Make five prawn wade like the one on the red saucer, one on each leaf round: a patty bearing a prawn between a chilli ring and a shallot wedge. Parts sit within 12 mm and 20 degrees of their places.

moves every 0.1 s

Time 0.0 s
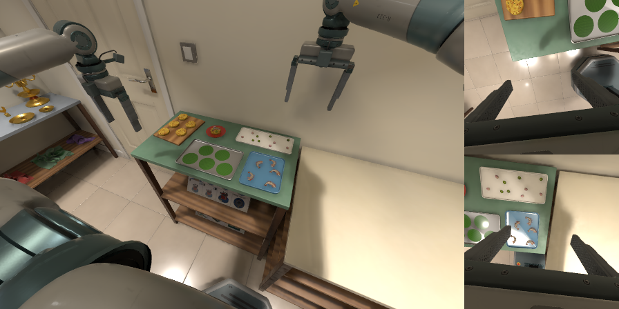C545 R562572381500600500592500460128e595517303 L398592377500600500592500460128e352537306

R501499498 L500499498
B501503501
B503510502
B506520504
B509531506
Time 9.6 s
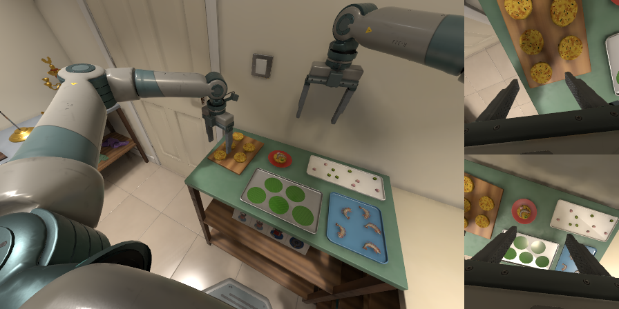C545 R573586375501600500595499469090e609524297 L484627386500600500574500433087e405548356

R549561470500488501460 L500527499501502500479
R549561470500488500460 L500521500
R549562470500488500460 L500513499
R548560471500488500460
R542552475500490500460 L500501499500500500500
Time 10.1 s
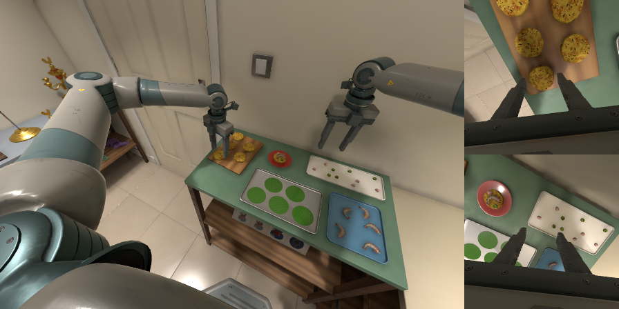C545 R593611364500600500599500485050e628538286 L484635386500600501573501432066e405552356

R533541480500492500468e522522481
R521525486
hold
R503504496500499500500
hold
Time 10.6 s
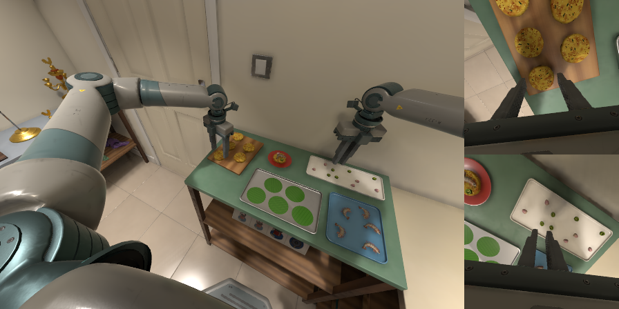C545 R601622359500600500600500492018e635543281 L484636386500600500573501432066e405552356

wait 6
R500498498
hold
hold
hold
L500510499
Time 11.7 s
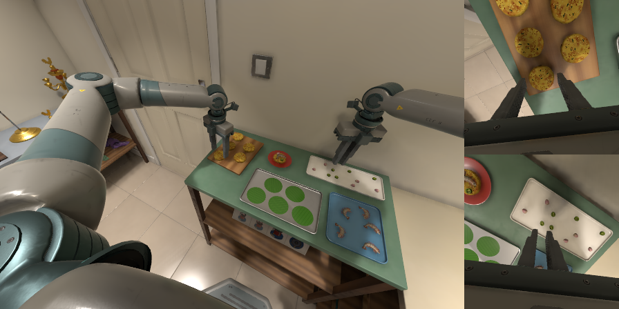C545 R601622359500600500600500492018e635543281 L484636386500600500573501432066e405552356

L500519499
L500519498
R500499499 L500511499500500500489
hold
hold
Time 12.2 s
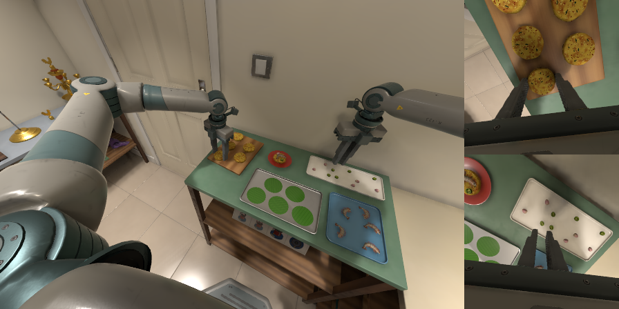C545 R601622359500600500600500492018e635543281 L484641386500600500573500432057e406555357

hold
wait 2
L499498499
L499489499
R500500499e498501502 L501480497e502489501
R500504499500501500500 L511475489500499500500
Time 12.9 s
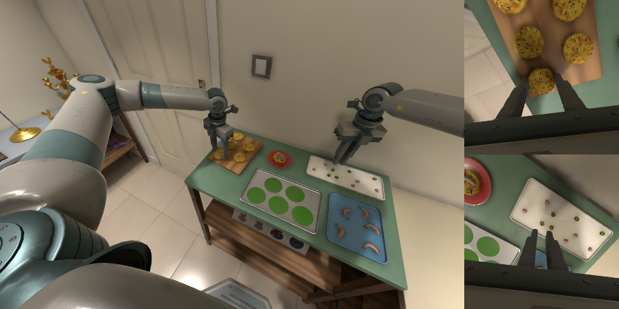C545 R601622359500600500600500492018e635543281 L484638386500600500573500432056e406554356

R500510498500503500500 L523478478
R501519498500505500500 L541485462500498500500
R501526499500507500500 L555492449500498500500e544497514
R502531499500508500500 L564496440500498500500e554498515
R501532499501508500500 L567498436500498500500e562499515
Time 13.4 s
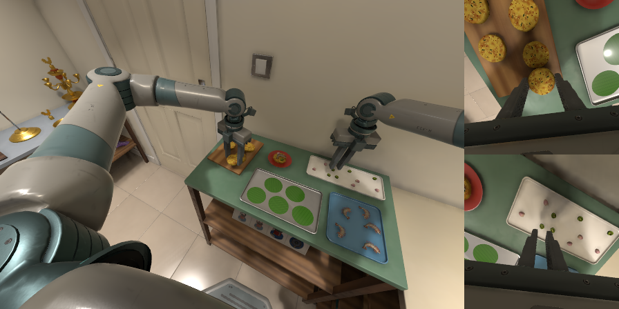C545 R602631359500600500599500484018e634546282 L502633369500600501575501434056e417550360

R501528499501507500500 L568498435499498500500e568501513
R500520499501505500500 L568498435499497500500e574501510
R500514499500503500500 L568499434e579503506
R500507499 L568500435500497499500e579505502
L568499435e584504496
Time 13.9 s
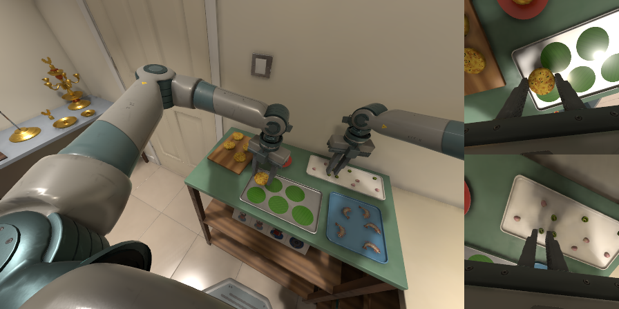C545 R602638359500600500598500479018e634552282 L530633344499600500577501437056e446550364

L568499435500497499500e584505491
Re499505502 L568499435e585506485
L567500437499498499500e584507480
L558505445499498499500
L545511456
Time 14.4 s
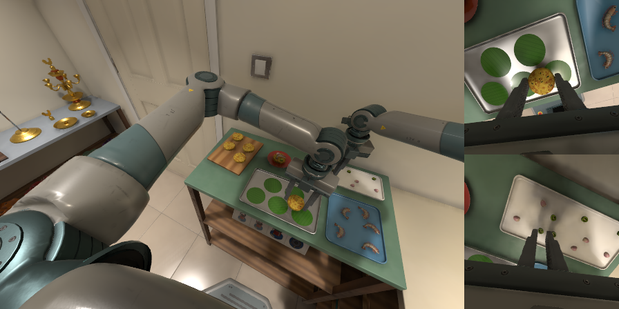C545 R601639359500600500598500479018e633552283 L556635321499600500579501439056e479553359

L527511472
hold
hold
hold
L499499499
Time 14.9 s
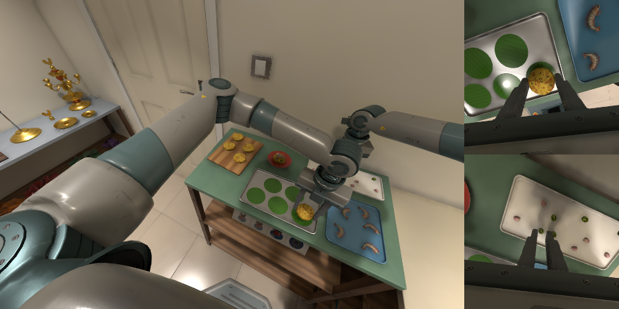C545 R601639359500600500598500479018e634552282 L561637316500600500580500440056e488556356

hold
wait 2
L497499500
R498499499 L497499501
hold
hold
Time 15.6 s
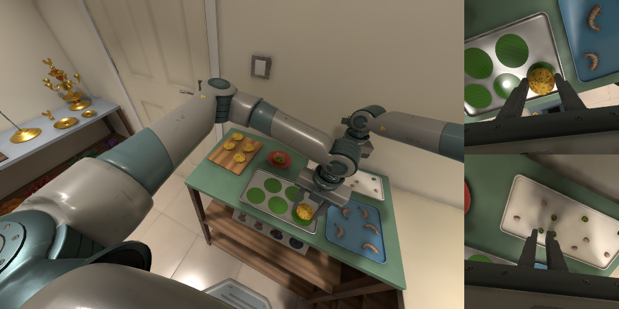C545 R601639359500600500598500479018e634552282 L561637316500600500580500440056e487556356

hold
hold
R498508500 L499512499
R498516501 L499522499501499500500
R498517500 L499523498
R499510501500500500493 L499514499500499500507
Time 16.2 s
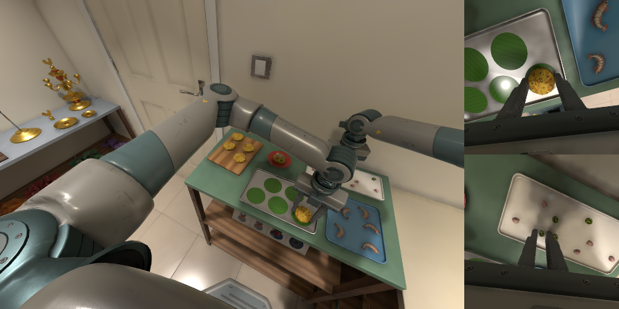C545 R601644359500600500598500479018e633555283 L561643316500600500580500440060e488559356

hold
R499500499
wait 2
L499499500
R499498499 L499497500
R499489499 L499488500
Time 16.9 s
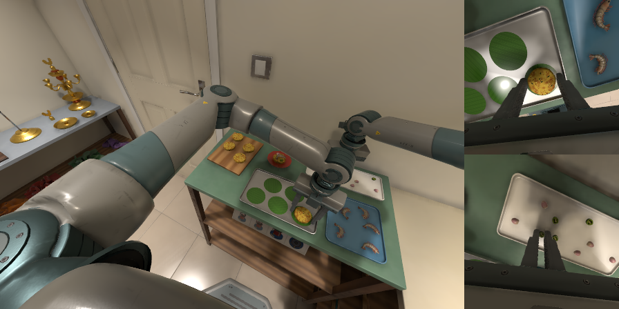C545 R601644360500600500598500479011e633555283 L561644316500600500580500440063e488560356

R498479498 L497478501
R492470492501497499500 L490472510
R483469482501494499500 L480471522e475480511
R472476470500489500500e506489494 L467479540500501500500e456483516
R463487459499485500500e509489489 L455488554500501500503e440489518
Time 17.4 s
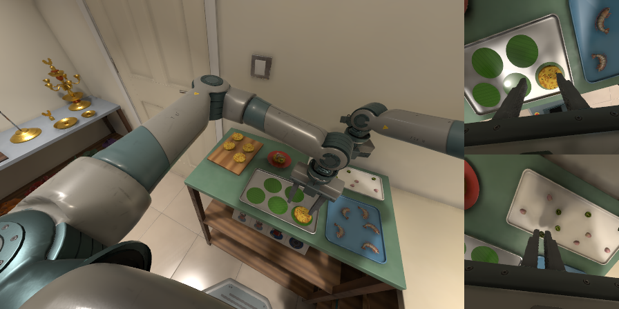C545 R598636356500600501598500483011e635550281 L557636320500600500580500440063e480554359

R457494453499482500500 L447495564e431495518
R454498450500481500500 L443498568e428499515
R454499448500481500500 L443499569e428499511
R453499447499481501500 L443499569501501500500e430500507
R454500447499480501500 L443500569e434499503
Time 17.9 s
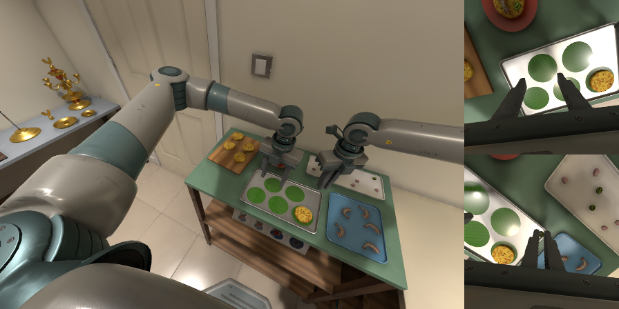C545 R582633338501600501600499507011e638546277 L537633345500600500580500440066e452551364

R454499447499480501500 L443500570e439499500
R454499448499480500500 L443499570
R455500449499481500500 L444500568500501501500
R461504456499484500500 L451504559
R469509464499487501500 L461508546
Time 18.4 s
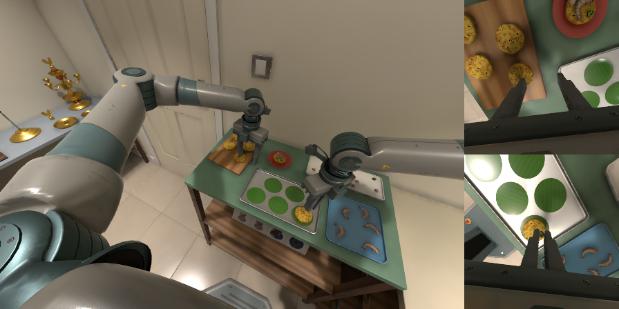C545 R563634316501600501594499535011e637546279 L513634375500600499579499438066e430552363

R481508477499492501500 L476508528
L488504514
hold
R499500497 L499499501501500500500
hold
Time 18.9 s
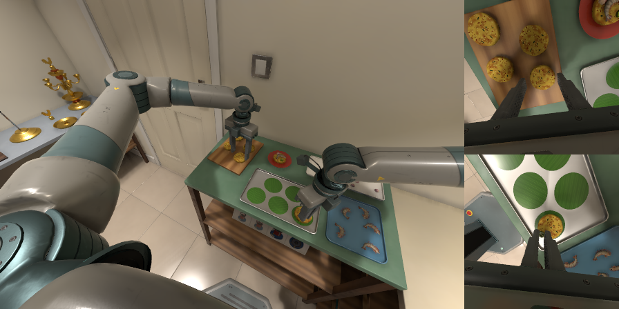C545 R558636310500600500591500542011e635548281 L507636383500600500579500438066e425553362

L500499499
hold
hold
R501500499 L501499498
L502499498
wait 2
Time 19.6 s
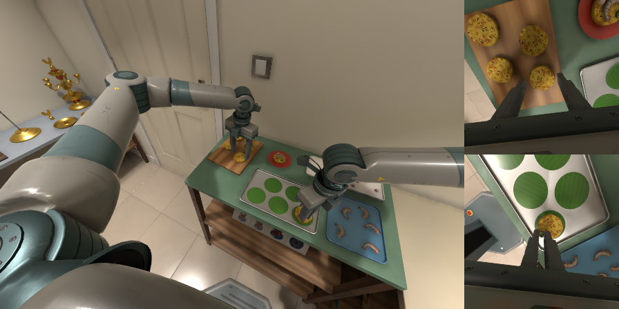C545 R558636310500600500591500542011e635548281 L507636383500600500579500438066e426553362

hold
hold
R500508499 L500510498
R500514500 L500519498
R500515500 L500519498
R500509500501500500505 L500511499500500500490
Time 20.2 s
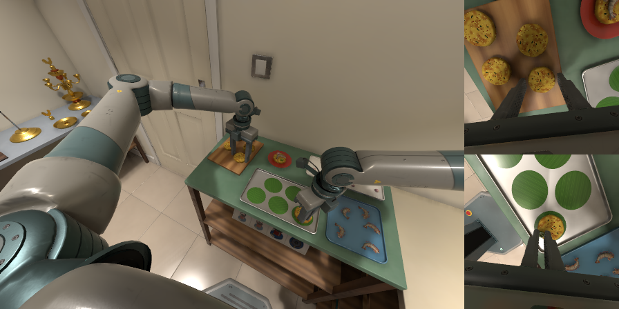C545 R558640311500600500591500542011e635551281 L507641382500600500579500438066e426556363

hold
hold
hold
L500500499
hold
R500497499 L500498499e504496501
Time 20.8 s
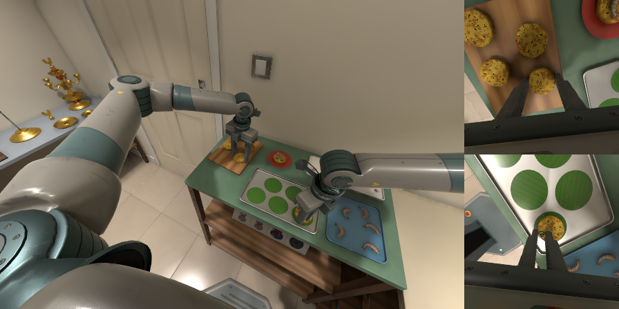C545 R558641311500600500591500542016e635551281 L507642383500600500579500438057e426557363

R500488499e499490500 L500489499
R502479501500501500500 L502480498500501500500
R514478507500505500500 L511474490500506500500
R529483515500511500500 L521478480500513500500
R551490528500519500500 L539485466501523500500
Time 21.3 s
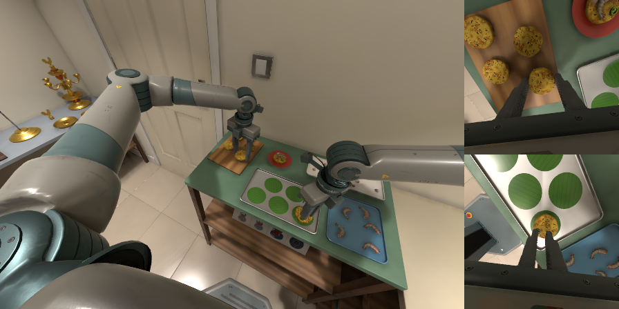C545 R562634313500600500593500538016e637546279 L510635380500600500575500434057e428552363

R569495539500526500504 L553492454500532500500
R581498545500531500500e522502470 L561496446500537500500
R586499548500533500500e518501474 L564498443500539500500
R588499549500534499500 L565498442500540500500e567501499
R588499549501534499500 L565499442500540500500e571501495
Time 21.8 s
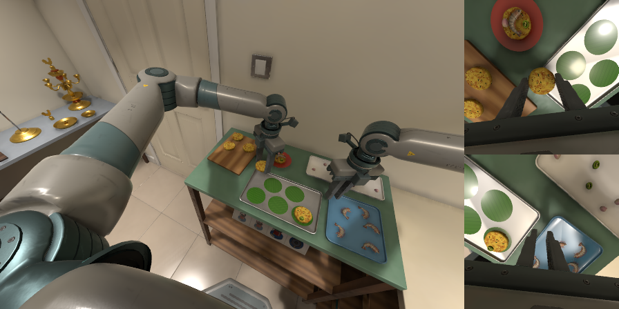C545 R588634328499600500600501503020e645546268 L530634363500600500541500409057e449552364

R588499550501534499500 L565499442500540499500e573500491
R585501548501533499500 L563501443500539499500
R574509542501529499500 L555505450500534499500
R558517533501523499500 L543510461500527500500
R536517521501514499500 L526510475500517500500
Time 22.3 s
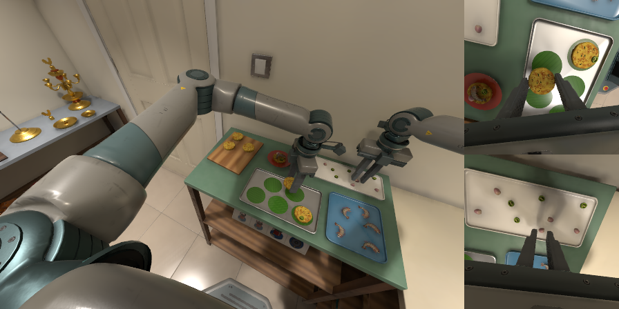C545 R623636349499600500590501457020e644549268 L556635341500600500486500401057e475552360

R517511511 L512506487
R505504504501503498500
hold
L499499499499500499500
hold
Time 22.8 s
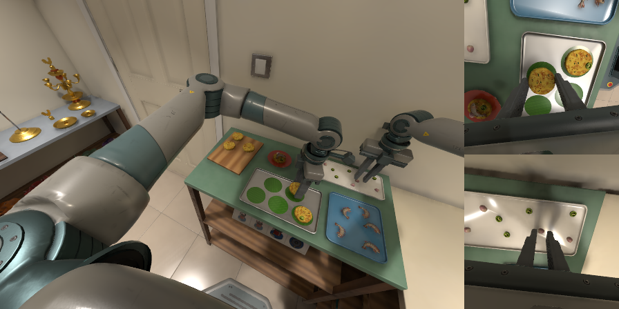C545 R628639352500600500587500451020e644552270 L560636337500600500479500402057e479554359

R499499500500500500500
hold
hold
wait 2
R497498500 L497499500
hold
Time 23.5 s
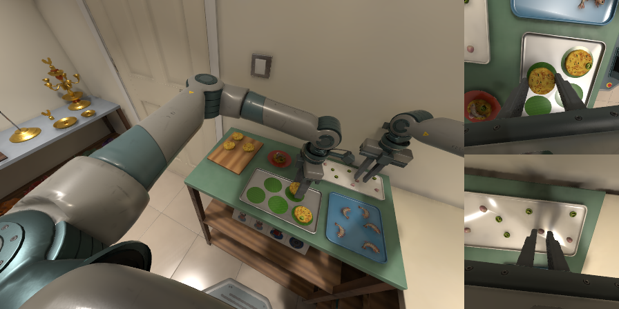C545 R628639352500600500587500451020e644552270 L560636337500600500479500402057e478554359

hold
hold
hold
R499508499 L499512499501500500500
R499516499 L499522499
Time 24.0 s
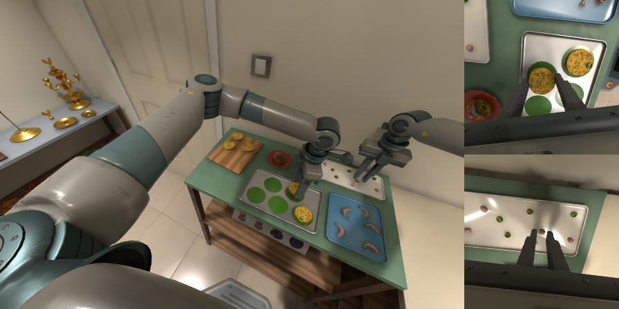C545 R627640352500600500587500451020e644552270 L559638338500600500479500402057e478555359

R499517499 L499523499
R499510499500500500493 L499514500500500500507
R499503499 L499505500
hold
hold
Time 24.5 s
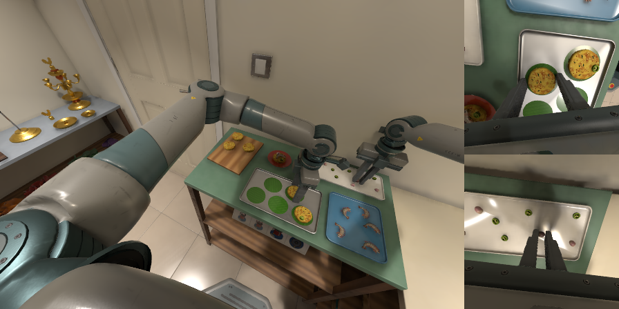C545 R627643352500600500587500451014e643554270 L560643338500600500479500402064e479558359

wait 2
R499497499 L499497499
R499489499 L499488499
R497478499 L497478501
R488470495500499500500 L488472510e486482505
R476469489 L476472522500499500500e472482509
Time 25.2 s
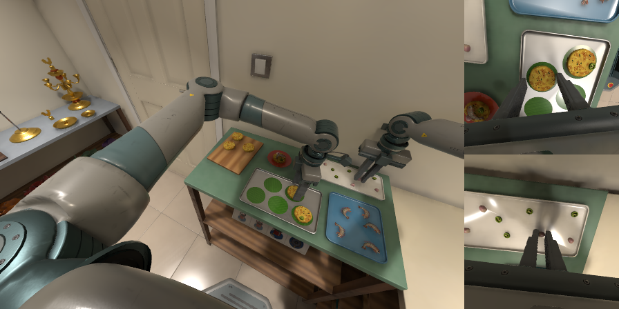C545 R626638351500600500587500451014e644552270 L559638338500600500479500402064e477555359

R459477480500498500500 L459479539500498500500
R445486474 L445488553500497500503
R436495469499498500500e501497498 L436495562500496500500e431497512
R432498468499498500500e496495505 L432498566500496500500e429499510
R431499467499497500500e493494510 L431499567500496500500e432497504
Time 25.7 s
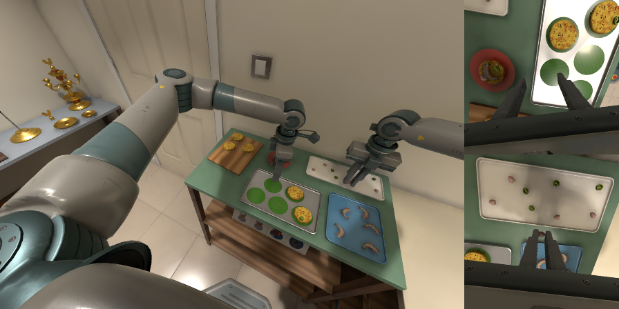C545 R609634343500600500588500453014e645548268 L542634356500600500482500402067e455552364

R431499466 L431499567500496500500
R431499466500497501500 L431499567501496500500
R431499466500497501500 L430499567501496500500
R431499467 L431499567501496501500e450502494
R433500467499497501500 L432500566500496501500e460501494
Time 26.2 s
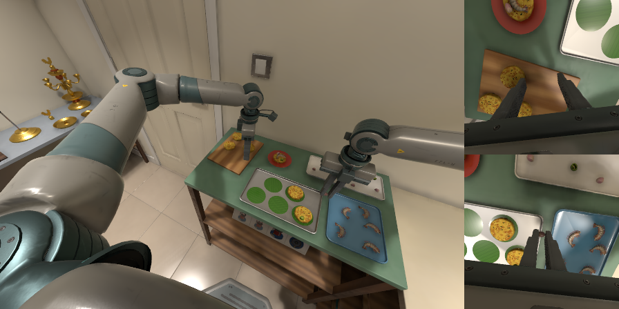C545 R583633330501600501590500457014e641545273 L514633383501600500488500401067e430552363

R442504471 L442504557
R455508477 L453508545501497500500
R472508485 L471508527
R486505491
hold
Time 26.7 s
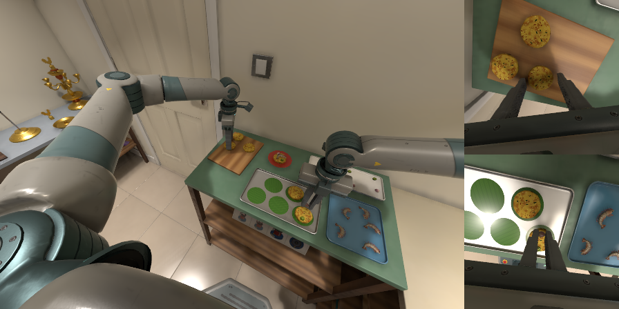C545 R564635321500600500591500458014e635547281 L495636402501600500492500400067e421554361

L500499500
L500499499
hold
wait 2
R501500499 L502499498
R502500499
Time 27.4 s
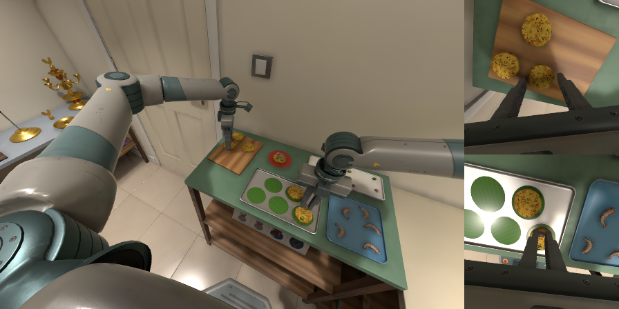C545 R563636320500600500591500459014e635547281 L494636403500600500492500400067e420554361

hold
hold
hold
hold
R499508498 L500509499
R499515498 L501518499
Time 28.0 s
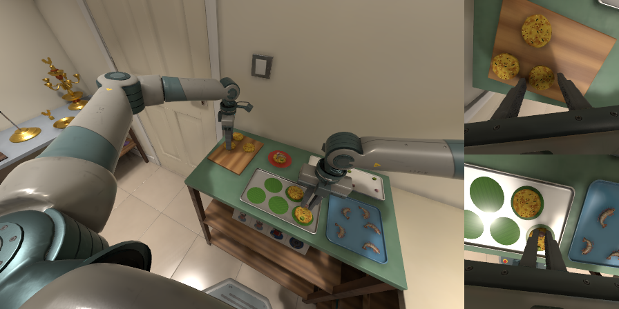C545 R563636320500600500591500459014e635548281 L495637402500600500492501400067e421554361

R499515498 L501518499
R500509498500500499504 L501511499500500500489
hold
R500500498 L499500499
R500499499501500500500
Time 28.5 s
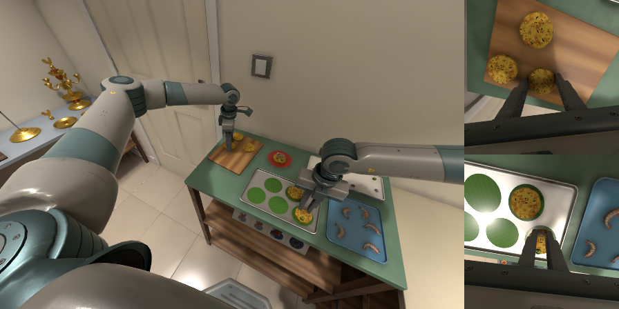C545 R563640320501600500591499459018e635550282 L495641402500600500492500400058e421556361

hold
hold
R500497499 L500498499
R500488499 L500489499
R501479500e501485498 L501480497500502501500
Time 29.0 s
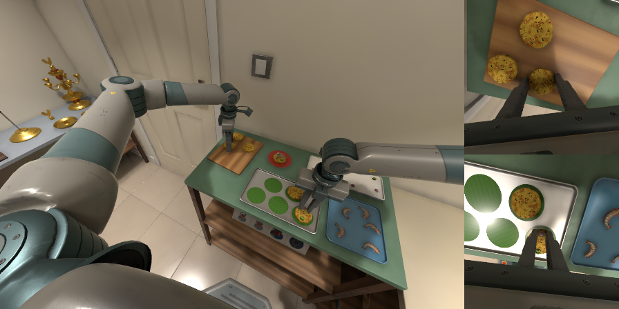C545 R563640320500600500591500459018e635550281 L495641402500600500492500400057e421556361

R507478506e503484496 L507475486500511500500
R516483514 L516477472500523500500
R528490526500501500500e502495496 L529484452500540500500e510490502
R538495537500502500500 L539492436500555500500e519495504
R545498544500503500500 L545496425500564500500e526497505
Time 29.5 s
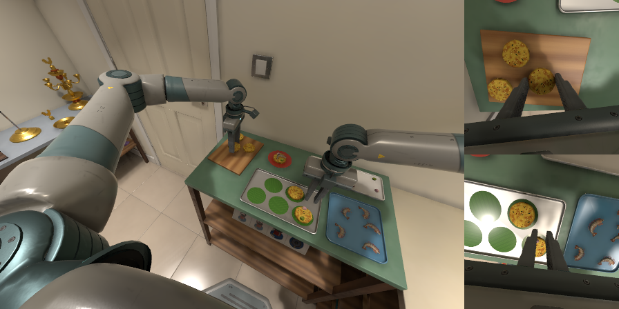C545 R570634327501600500591500458018e637545279 L502634391500600500457501410057e423552362

R548499546500503500500 L547498420500568500500e532499506
R549499547500503500500 L548498417500570500500e539498505
R549499547 L547499417500570500500
R548500547501502500500 L547499417499570500500
R548498547501503500500 L547499418499570501500
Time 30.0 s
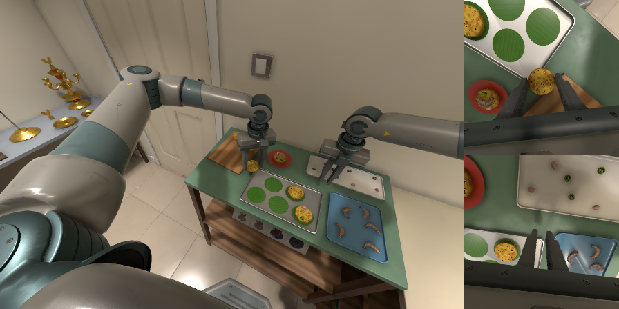C545 R589633347500600499589500455018e637546279 L521633359500600501401500483057e437550364

R548499547501503499500 L548499418499570500500e564500500
R547501546501503499500 L546500419499568500500
R541509540 L540506430499559500500
R532519531501502499500 L531512444499547500500
R520518519 L519511465499530500500
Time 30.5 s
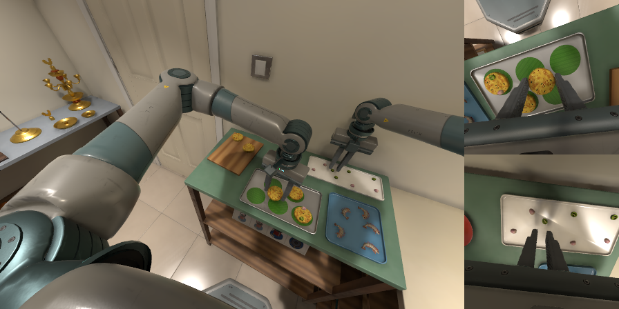C545 R606636364499600499587500452018e632552285 L539636330499600500424499565057e462553363

R509511510 L509506482
hold
L499500497500501499500
hold
hold
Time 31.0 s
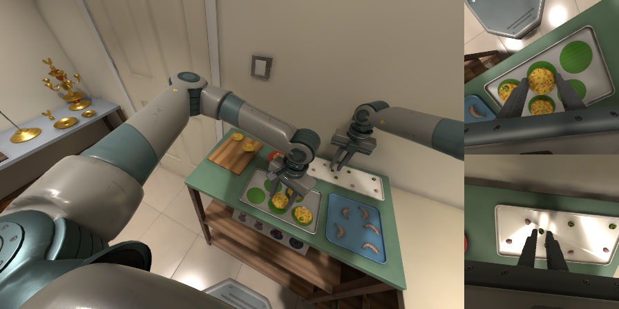C545 R609639367500600500587500451018e630554286 L541637325500600500434500575057e467554362

hold
hold
hold
R498498499
L498499500
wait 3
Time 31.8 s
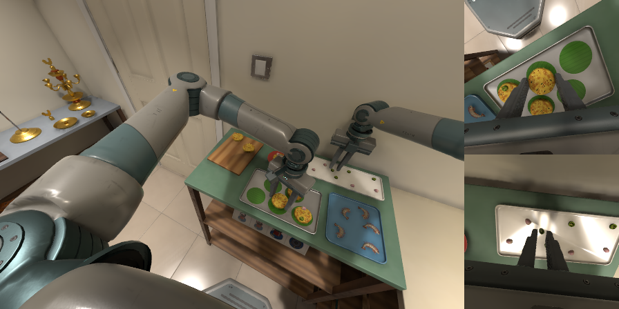C545 R608639367500600500587500451018e630554286 L541638326500600500434500575057e466554362

hold
R499509499 L499511499
R499517499 L499522499
R499517499 L499522499
R499511500500500500493 L500513499500501500507
hold
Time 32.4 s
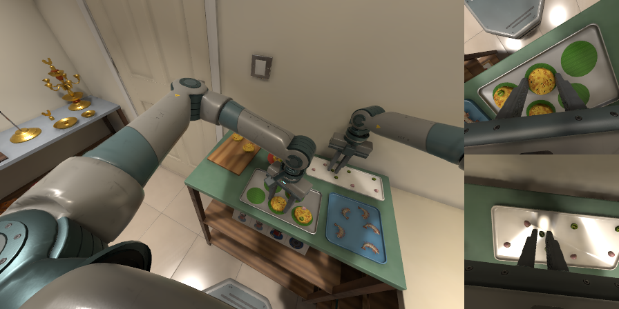C545 R608644367500600500587500451012e630556286 L541644326500600500434500575064e466558362

R499500499
L499500499
hold
hold
R500497499 L499497500
R500488499 L499488500
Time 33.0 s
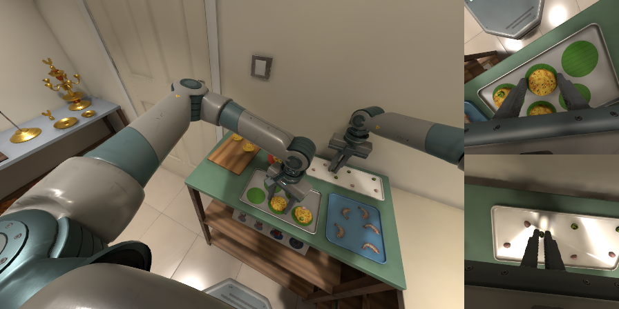C545 R608644367500600500587500451012e630556286 L541644325500600500434500575064e467559362

R498478498500499500500 L499478502
R489470493500495500500 L495472513500498500500
R477470485500489500500 L490472529500497500500
R461477474500482500500e504490497 L483480553500496500500e464485506
R448487466500475500500e505488494 L477488572500495500503e455490506
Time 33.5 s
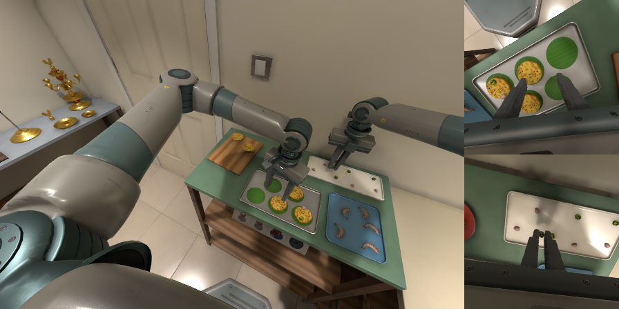C545 R603635363500600500591500459012e632551285 L539635333500600500432500574064e461553363

R440495459500471500500 L473495585500494500500e453497505
R436497457500469500500 L471497590501493500500e456499502
R434499456499468501500 L470499591501493500500e463501501
R434500455499468500500 L470500592501493500500e472504501
R435499456499468500500 L471499592501493500500e481505500
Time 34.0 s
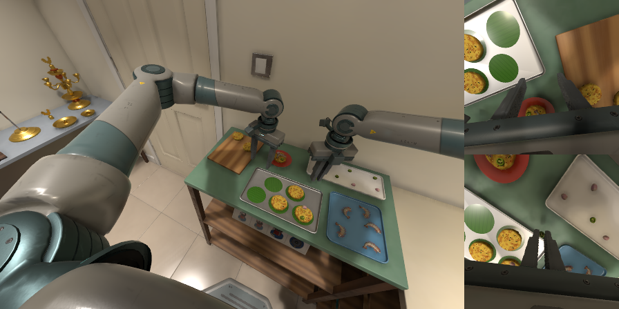C545 R579633347501600501600499500012e633546283 L528633368500600499426501567067e444550364

R436499457499468500500 L472499590501493500500e489506500
R444505461499473501500 L475505577501494500500e497508500
R456509469499478501500 L480509561
R472509480 L488508538
R486505489500493501500 L494505519502499500500
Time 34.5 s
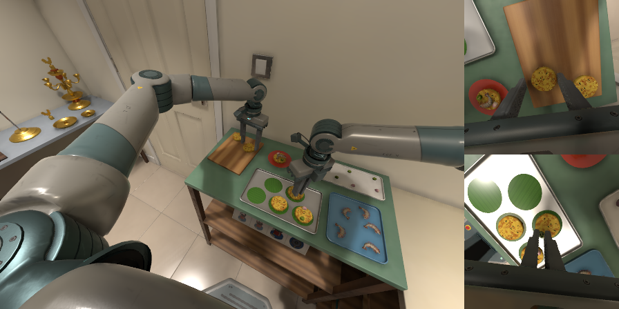C545 R558636333501600500594499535012e628547288 L518636398500600499421501562067e441553364

hold
hold
hold
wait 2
L501499499
R501500499 L502499498
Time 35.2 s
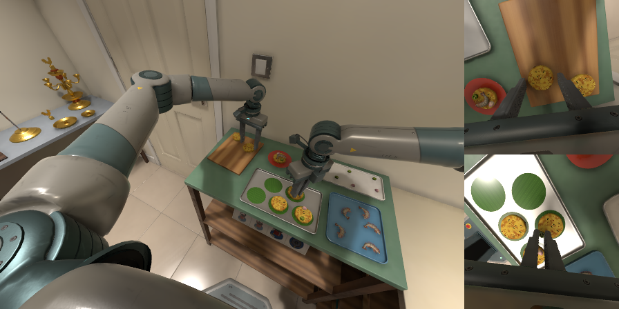C545 R557636332500600500593500537012e627548289 L518636399500600500421500561067e441554364

hold
hold
hold
hold
R500507499 L500509499
R500514499 L500518499
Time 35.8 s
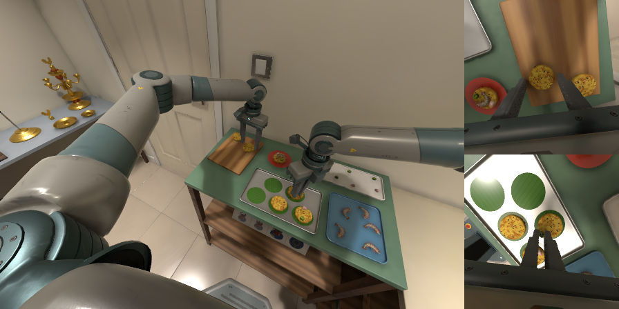C545 R557636332500600501593500537012e627548289 L519637399500600500421500561067e442554364

R500514498 L500519499
R500509499500500500505 L500511499500500500489
hold
hold
hold
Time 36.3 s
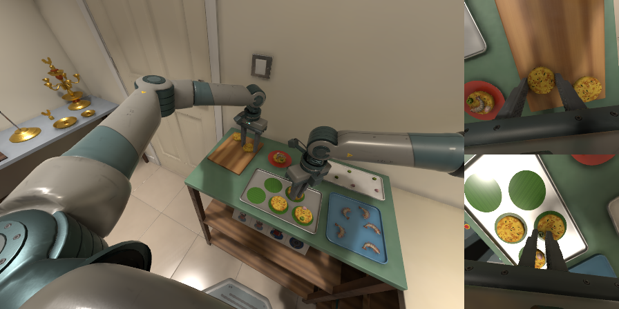C545 R557640332500600500593500537017e627551289 L519641399500600500421500561057e442557364

hold
hold
R500497499 L500497499
R500488499 L500489499
R501479500500501500500 L500479498500498500500
R506478505500505500500 L503475492500489500500
